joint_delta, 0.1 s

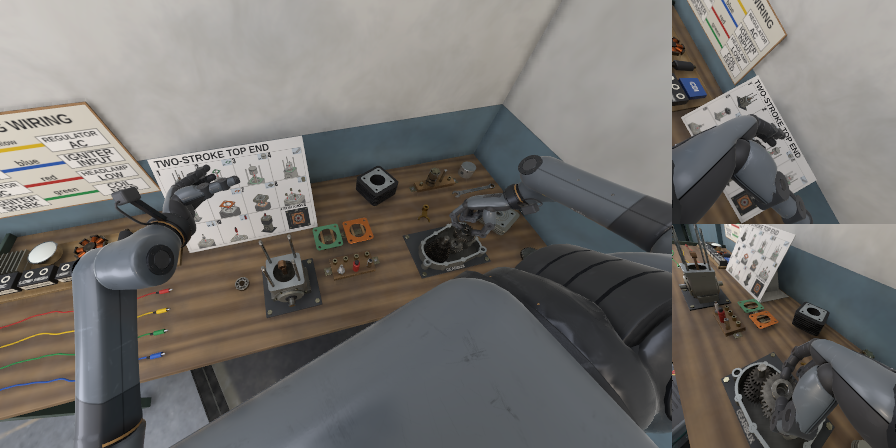R joints -45 69 21 96 112 -58 -41, 269 -541 125, -25 30 -92, 95 28 -16, 13, tips 17 25 109, 26 65 110, 6 45 64, -14 43 56. L joints 2 16 -12 119 -147 47 -88, 549 -1 356, 37 -92 -10, -83 -38 40, 96, tips 17 13 122, 29 -106 123, 6 -107 125, -18 -107 121. Torso joints 776. Base. Camera 112 -34 738, 48 -27 -83, -48 -88 0

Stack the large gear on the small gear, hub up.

R519495478487492504495487t504516492i499483491m500500500r500500500 B500500500
